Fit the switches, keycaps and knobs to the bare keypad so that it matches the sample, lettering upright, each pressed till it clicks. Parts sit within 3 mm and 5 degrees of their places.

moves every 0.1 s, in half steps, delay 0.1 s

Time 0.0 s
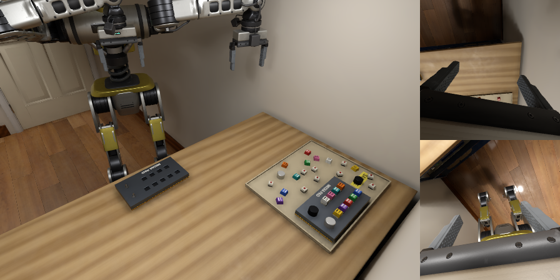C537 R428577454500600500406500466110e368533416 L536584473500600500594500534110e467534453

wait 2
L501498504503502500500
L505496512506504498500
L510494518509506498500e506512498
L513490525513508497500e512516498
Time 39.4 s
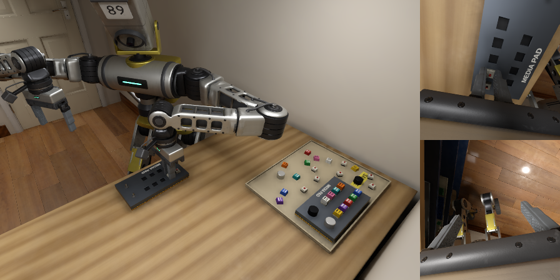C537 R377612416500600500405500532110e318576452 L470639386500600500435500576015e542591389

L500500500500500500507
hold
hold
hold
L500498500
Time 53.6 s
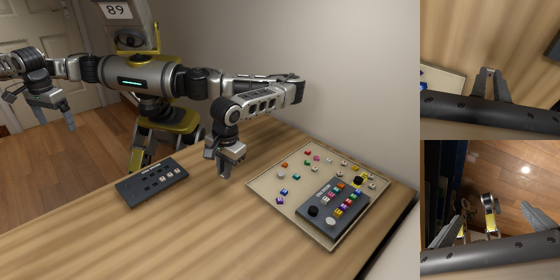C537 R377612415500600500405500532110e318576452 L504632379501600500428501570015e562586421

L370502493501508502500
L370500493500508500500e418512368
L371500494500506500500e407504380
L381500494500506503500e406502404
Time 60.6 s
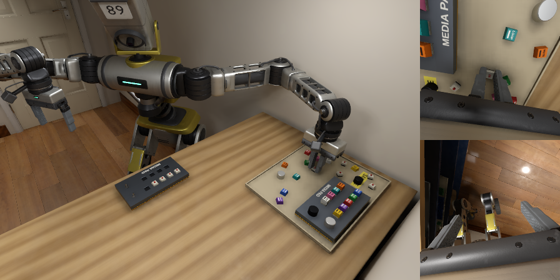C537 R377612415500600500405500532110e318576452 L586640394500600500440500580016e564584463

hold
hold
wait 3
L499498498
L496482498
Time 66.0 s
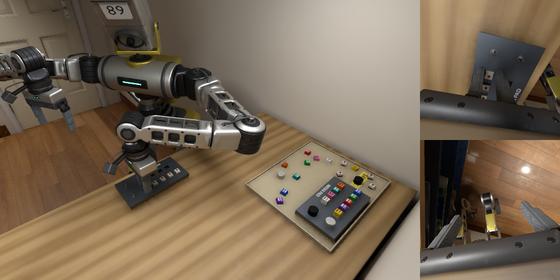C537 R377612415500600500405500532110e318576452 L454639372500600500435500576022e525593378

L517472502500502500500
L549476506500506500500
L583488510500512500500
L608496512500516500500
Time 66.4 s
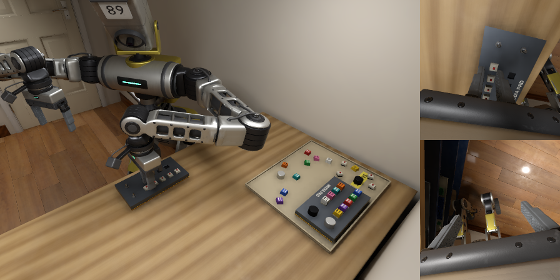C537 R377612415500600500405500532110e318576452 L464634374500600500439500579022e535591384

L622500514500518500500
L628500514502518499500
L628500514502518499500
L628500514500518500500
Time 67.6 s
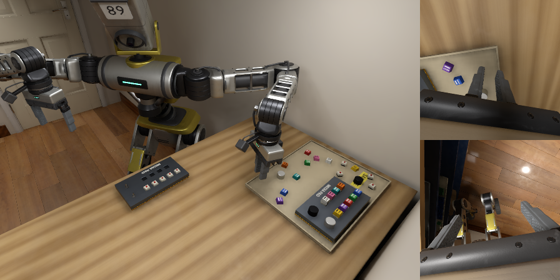C537 R377612415500600500405500532110e318576452 L550634383500600500476500597022e565583454

L629500513500518500500e496500527
L629502513500518497500e497498513
L628500511500520497500
L628500511499520498500
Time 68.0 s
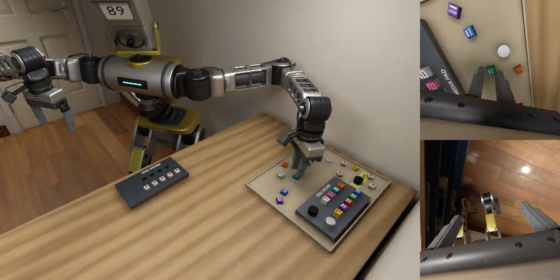C537 R377612415500600500405500532110e318577452 L575634386499600500487500599022e565582457

L624500512499518498500e505504475
L606500509500516497500e506508467
L582504505502512499500
L545510502
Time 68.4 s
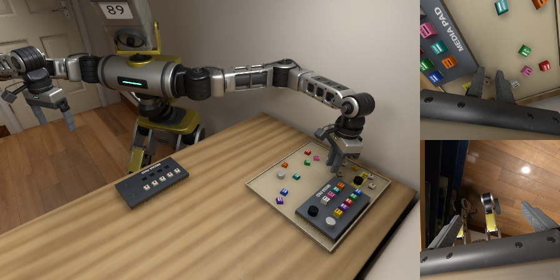C537 R377612415500600500405500532110e318576452 L601634389499600500500500600022e566583451

L516514497500504497500
L503512495
hold
L499502498
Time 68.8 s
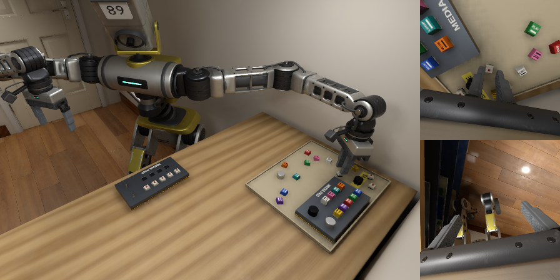C537 R377612415500600500405500532110e318576452 L605636389500600500502500600022e566583450

hold
hold
hold
L500504500498498501500
L502508499
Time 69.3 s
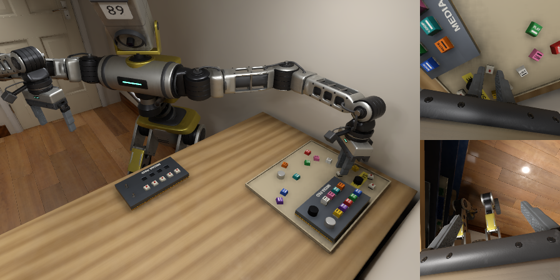C537 R377612415500600500405500532110e318576452 L605636389500600500502500600022e566583450

L502514499
L499518498500500500494
L500516500
L500510500
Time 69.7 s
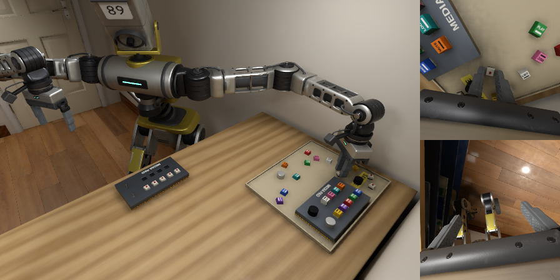C537 R377612415500600500405500532110e318576452 L605640389500600499501501600016e566584450

hold
L500502500500500500492
L500500500500500500492
L500500500500500500493
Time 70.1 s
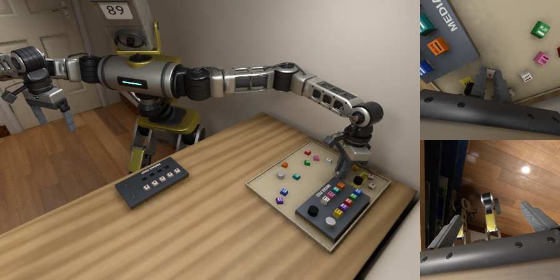C537 R377612415500600500405500532110e318576452 L605641389500600499502501600015e566584450

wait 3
L500496500
L497480500
L492462499500498500500
L467448491500494500500
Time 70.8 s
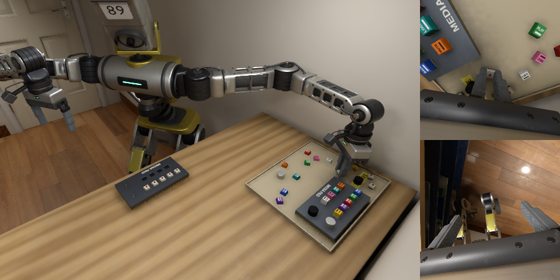C537 R377612415500600500405500532110e318576452 L604636389500600499501501600015e566583450

L436446485500490500500e499494514
L404464478500486500500e498500517
L382488470501482502500e499502508
L372498467501482502500e500500497
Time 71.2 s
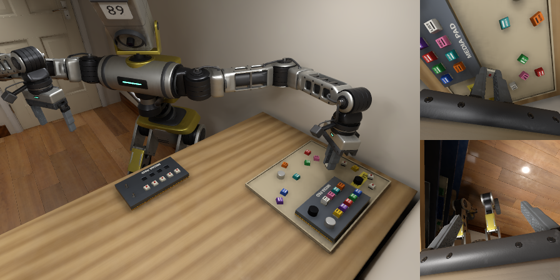C537 R377612415500600500405500532110e318576452 L581628383501600500489500599015e565582453

L370500467500482503500e501500486
L368500468500480503500e503502475
L368502468501480502500e504508461
L369502476501480502500
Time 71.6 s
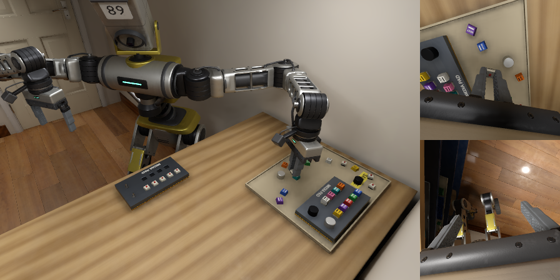C537 R377612415500600500405500532110e318576452 L552628376501600500474500597015e566583448

L370500483500482503500
L371500497498482501500
L373500509500480500500
L373500522501480502500
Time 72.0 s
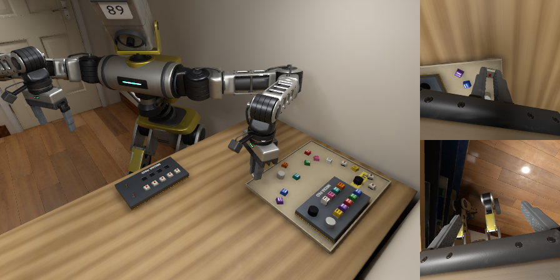C537 R377612415500600500405500532110e318576452 L527628376501600499462501593015e566583436

L372500533500480503500
L372500540500480503500
L372502543501480502500
L373502544501482502500
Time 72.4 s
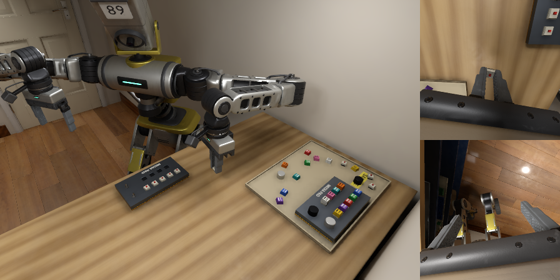C537 R377612415500600500405500532110e318576452 L499628384501600499449501586015e561586418

Re502500499 L373500544501482502500e432516372
L378500543501480502500
L388500540501482502500
L416510530503488500500
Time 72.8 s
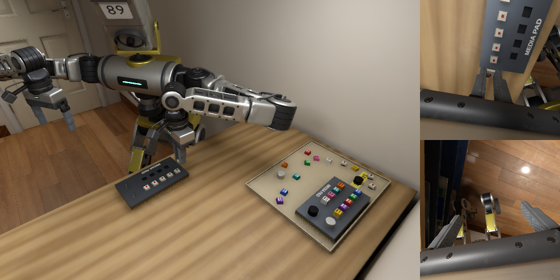C537 R377612415500600500405500532110e318576452 L470628395501600500437501577015e542589390

L450520518501492502500
L475522507501496502500
L491518502
L500512500
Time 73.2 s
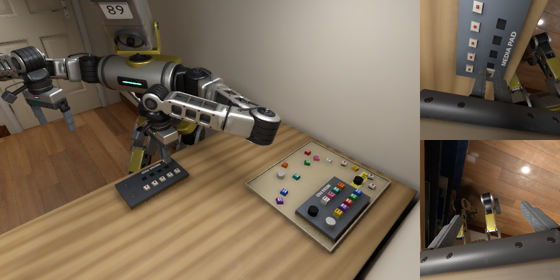C537 R377612415500600500405500532110e318576452 L465632396500600501435500576015e535592384

hold
L500500500
hold
hold
L500508500502500499500
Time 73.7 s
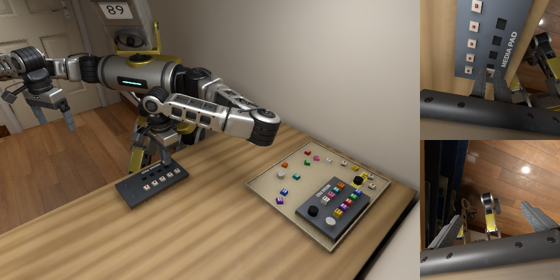C537 R377612415500600500405500532110e318576452 L466633396500600501435500576015e535592384

L500518500
L500520500502500499500
L501518502
L498514501
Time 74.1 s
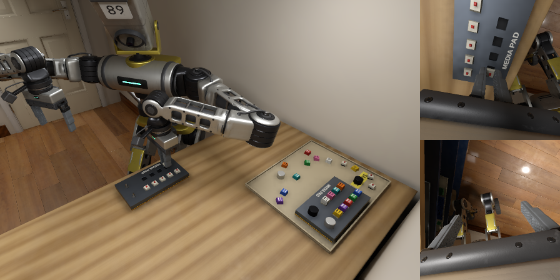C537 R377612415500600500405500532110e318576452 L466637396501600502435500576015e535594384

L500510500
L500510500
L500514500
L500518500502500499500
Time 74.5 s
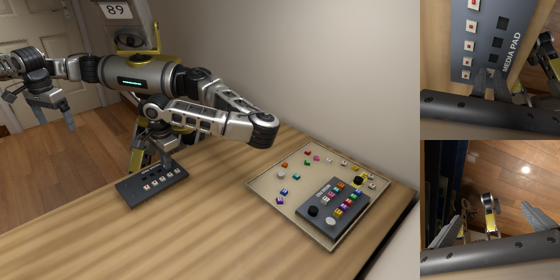C537 R377612415500600500405500532110e318576452 L465638396501600501435500576015e535594384

L500520500
L500520500
hold
hold
